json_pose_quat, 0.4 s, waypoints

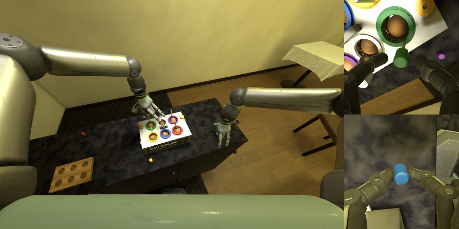R 482 -282 973, 1 -1 -100, -98 -22 0, 13, tips 0 -17 144, 23 78 145, 0 14 147, -23 78 145. L 562 145 1068, -8 -8 -99, 41 91 -11, 34, tips 0 26 144, 23 -100 131, 0 -26 146, -23 -97 134. Base. Head 0 52. Camera 131 -2 1616, 62 0 -79, 0 -100 0
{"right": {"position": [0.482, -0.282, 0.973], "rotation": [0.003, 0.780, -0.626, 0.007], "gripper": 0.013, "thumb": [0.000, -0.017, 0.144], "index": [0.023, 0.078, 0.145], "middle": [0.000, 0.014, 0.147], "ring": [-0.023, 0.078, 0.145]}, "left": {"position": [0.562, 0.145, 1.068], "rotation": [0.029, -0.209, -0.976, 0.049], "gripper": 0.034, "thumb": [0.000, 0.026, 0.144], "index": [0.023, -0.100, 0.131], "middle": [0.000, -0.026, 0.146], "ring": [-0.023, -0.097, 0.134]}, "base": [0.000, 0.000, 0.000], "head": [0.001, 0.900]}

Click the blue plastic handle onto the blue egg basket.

{"right": {"position": [0.490, -0.151, 1.036], "rotation": [0.005, 0.780, -0.625, 0.006], "gripper": 0.000, "thumb": [0.000, -0.006, 0.140], "middle": [0.000, -0.004, 0.139], "ring": [-0.023, 0.077, 0.146]}, "left": {"position": [0.563, 0.146, 1.068], "thumb": [0.000, 0.026, 0.145], "index": [0.023, -0.103, 0.129], "ring": [-0.023, -0.102, 0.130]}, "head": [-0.001, 0.900]}
